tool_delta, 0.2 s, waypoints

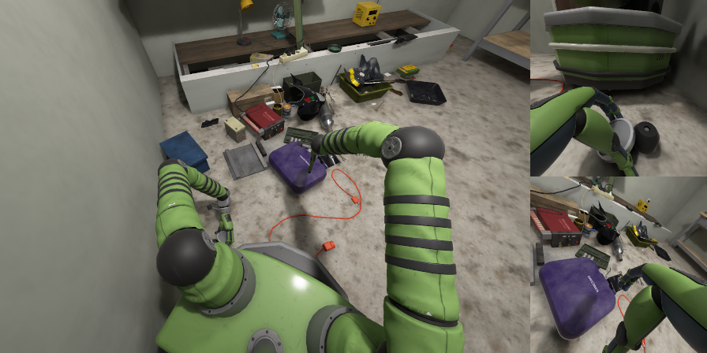R 245 781 635, 0 100 0, 42 0 91, 118, tips 15 -28 141, 23 110 144, 6 110 144. L -239 1106 346, -31 81 -50, -68 17 71, 80, tips 15 15 142, 23 -78 144, 6 -81 144. Camera 1129, 0 82 57, 100 0 0

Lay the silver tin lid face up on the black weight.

R500500500500500500500 L500500500500500500486t500488503i499509498m500508498
